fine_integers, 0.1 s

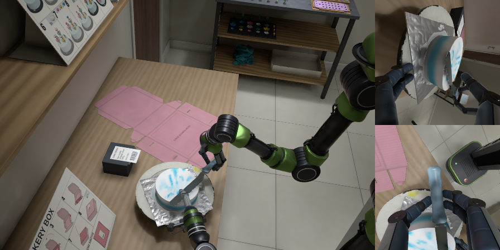R 496 -201 171, -14 0 -99, -86 50 12, 17, tips 0 -18 145, 12 17 146, -12 17 145. L 571 1 147, 37 -76 -53, 23 -48 85, 93, tips 0 56 145, 12 -55 146, -12 -55 146. Base. Camera 487 739 1221, 9 -73 -68, -98 -17 5
49595,-20095,17055,15030,-26168,-1014,1729,0,-1767,14483,1152,1672,14559,-1152,1672,14536,57096,147,14740,20917,4810,2662,9303,0,5557,14514,1151,-5460,14601,-1152,-5452,14614,0,0,0

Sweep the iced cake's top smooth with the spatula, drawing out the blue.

47277,-18714,17029,15016,-26129,-1059,239,0,120,13727,1151,47,13895,-1151,-25,13820,57032,171,14202,20902,4831,2639,10366,0,5560,14509,1151,-6519,14431,-1152,-6456,14606,4,3,1
